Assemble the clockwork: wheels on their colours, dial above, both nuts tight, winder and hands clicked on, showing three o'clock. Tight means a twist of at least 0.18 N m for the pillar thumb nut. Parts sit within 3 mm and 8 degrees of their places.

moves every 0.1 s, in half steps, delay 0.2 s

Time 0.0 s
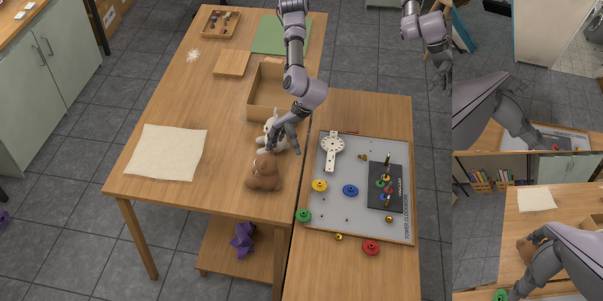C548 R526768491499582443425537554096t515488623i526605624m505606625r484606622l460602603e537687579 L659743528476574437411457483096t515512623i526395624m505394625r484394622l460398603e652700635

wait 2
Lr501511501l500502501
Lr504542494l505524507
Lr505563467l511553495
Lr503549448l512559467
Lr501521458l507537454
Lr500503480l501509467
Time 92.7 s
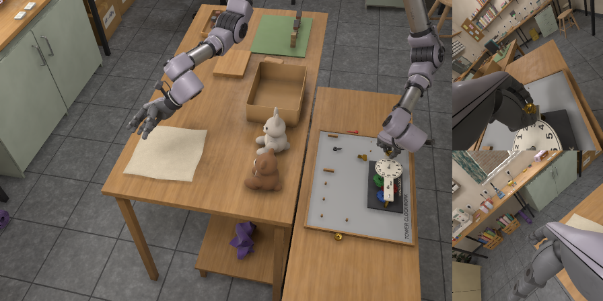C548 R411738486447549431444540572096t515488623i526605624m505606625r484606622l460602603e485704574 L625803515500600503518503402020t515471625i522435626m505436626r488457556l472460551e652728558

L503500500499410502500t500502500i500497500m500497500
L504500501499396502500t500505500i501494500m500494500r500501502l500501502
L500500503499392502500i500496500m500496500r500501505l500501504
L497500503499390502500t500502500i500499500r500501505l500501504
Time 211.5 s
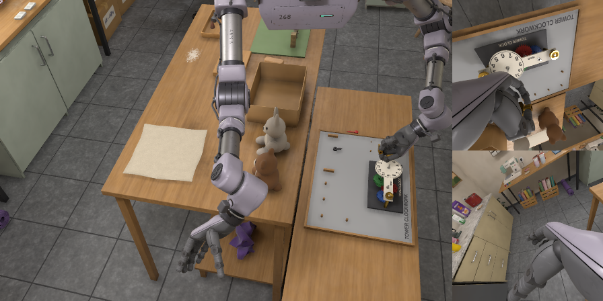C548 R468738368489549414415540534096t515488623i526605624m505606625r484606622l460602603e488704482 L608782497402505480496400492001t515466608i522445609m505455563r488457556l472460551e658709575

L506500481531482513500
L507500482529482512500
L506502484529482512500
L506502484531482513500
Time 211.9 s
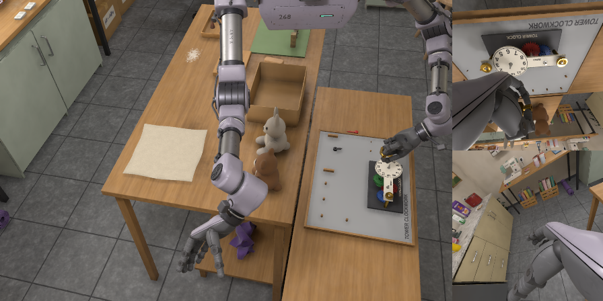C548 R468738368489549414415540534096t515488623i526605624m505606625r484606622l460602603e488704482 L609782492405502467509405469001t515466608i522445609m505455563r488457556l472460551e658711570

L503502484529484515500
L504504483529484515500
L506506484529482515500
L505506485531482513500
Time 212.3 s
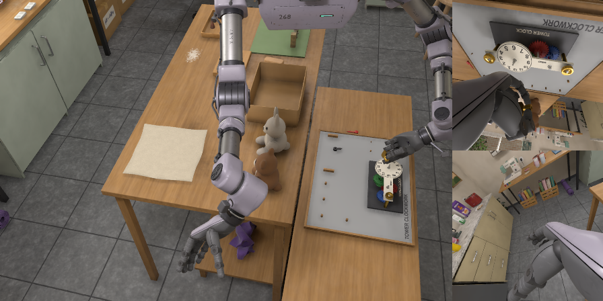C548 R468738368489549414415540534096t515488623i526605624m505606625r484606622l460602603e488704482 L611783488410501455524416451001t515466608i522445609m505455563r488457556l472460551e657714566

L505506485531484513500
L505506485529484515500
L503506487530484518500
L503508487531484516500
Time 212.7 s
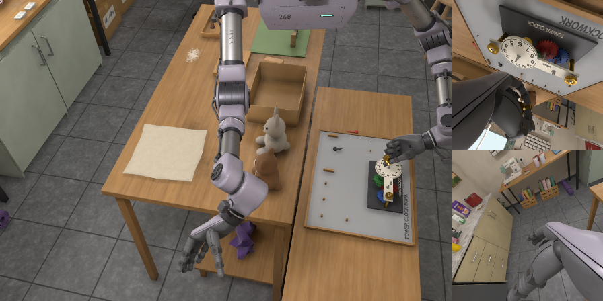C548 R468738368489549414415540534096t515488623i526605624m505606625r484606622l460602603e488704482 L612784484417503445539432438001t515466608i522445609m505455563r488457556l472460551e655716563

L502510486529484515500
L503510487528484516500
L502512489528484516500
L502512489530484518500
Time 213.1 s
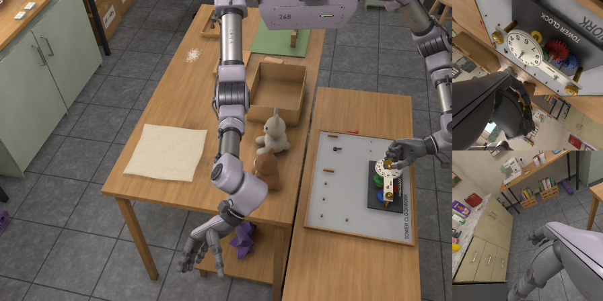C548 R468738368489549414415540534096t515488623i526605624m505606625r484606622l460602603e488704482 L613786481423506437553450431001t515466608i522445609m505455563r488457556l472460551e653718560

L504514490530484518500
L504516490530484518500
L502518491528486519500
L501518493528486519500
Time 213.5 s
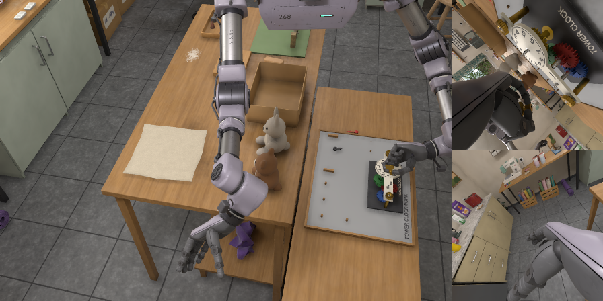C548 R468738368489549414415540534096t515488623i526605624m505606625r484606622l460602603e488704482 L614789479431511429568477431001t515466608i522445609m505455563r488457556l472460551e649722554

L500520494527484518500
L501522496527484518500
L501522496525486517500
L500522497522486514500
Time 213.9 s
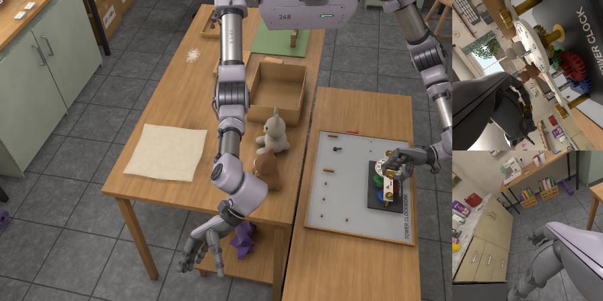C548 R468738368489549414415540534096t515488623i526605624m505606625r484606622l460602603e488704482 L614793477437516424577499436001t515466608i522445609m505455563r488457556l472460551e647724551

L498522499519488511500
L500520500516490509500
L500520500509494505500
L500516500
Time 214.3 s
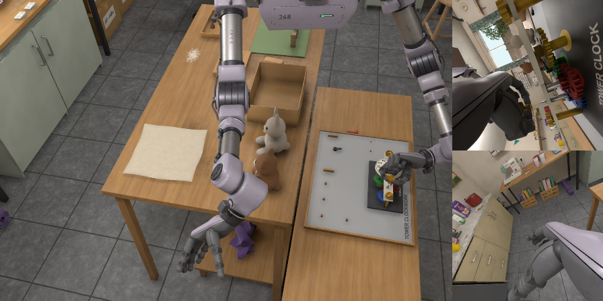C548 R468738368489549414415540534096t515488623i526605624m505606625r484606622l460602603e488704482 L615798476443523421582520446001t515466608i522445609m505455563r488457556l472460551e642727545

L500510500500500500500
L500504500
hold
hold
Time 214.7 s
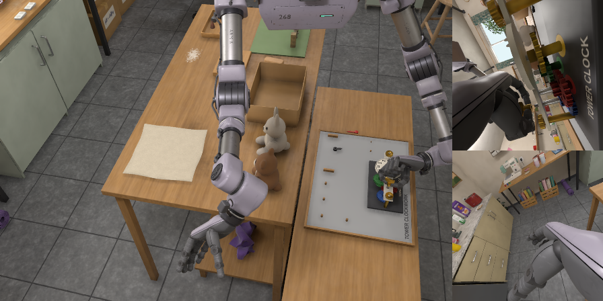C548 R468738368489549414415540534096t515488623i526605624m505606625r484606622l460602603e488704482 L615801476444524421582522448001t515466608i522445609m505455563r488457556l472460551e641728543

hold
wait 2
L500500500504502501500
L503504500509504502500
L503506500509504502500
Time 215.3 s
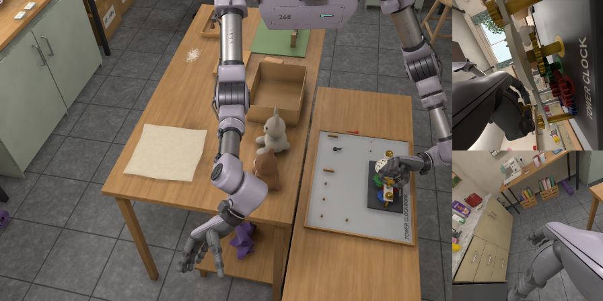C548 R468738368489549414415540534096t515488623i526605624m505606625r484606622l460602603e488704482 L615801476443525422582523448001t515466608i522445609m505455563r488457556l472460551e641728542

L501510498
L500512500
L498510499
L500506500
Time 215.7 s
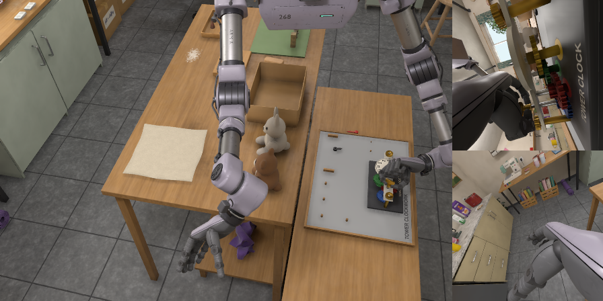C548 R468738368489549414415540534096t515488623i526605624m505606625r484606622l460602603e488704482 L615804476442527423581526447001t515466608i522445609m505455563r488457556l472460551e640728537

hold
hold
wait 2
Lt502496498i500504498
Lt501499500i500501500
